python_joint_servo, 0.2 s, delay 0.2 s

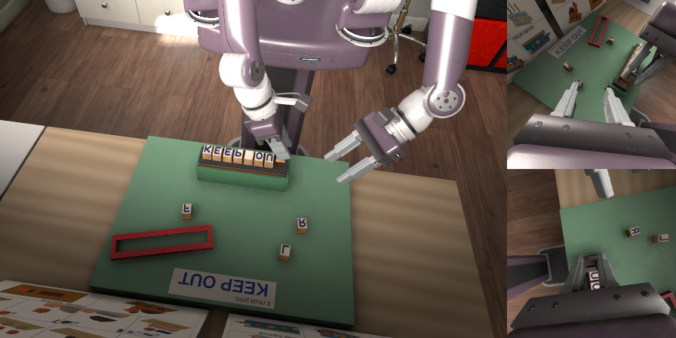R joints -21 11 48 92 55 30 62, 384 33 147, 0 44 -90, 100 1 1, 25. L joints 18 -2 71 79 68 51 44, 443 144 181, 31 -66 -69, -90 -43 1, 48. Torso joints 697. Base. Camera 899 -1 765, -59 -3 -81, -13 99 5
right.servo_j([-0.366, 0.184, 0.845, 1.609, 0.952, 0.526, 1.086])
right.gripper.move(0.025)
left.servo_j([0.313, -0.041, 1.238, 1.377, 1.185, 0.892, 0.761])
left.gripper.move(0.048)
torso.move(0.697)
base.move(0.000, 0.000, 0.000)

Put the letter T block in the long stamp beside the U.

right.servo_j([-0.365, 0.190, 0.855, 1.601, 0.964, 0.521, 1.073])
right.gripper.move(0.021)
